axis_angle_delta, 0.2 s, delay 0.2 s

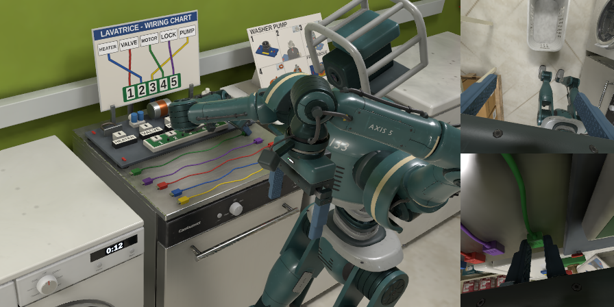R -93 -643 20, -65 -10 -76, 16 -99 0, 19. L 418 294 476, 0 0 -100, 0 -100 0, 110. Base. Camera 950 919 1081, -45 -72 -53, -87 49 8

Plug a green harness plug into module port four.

right position: 0.2 -0.3 4.7; rotation: 0.15 -0.99 -0.01 16.7; gripper: 0.0
left position: 0.0 0.0 0.0
base: 0.0 0.0 0.0
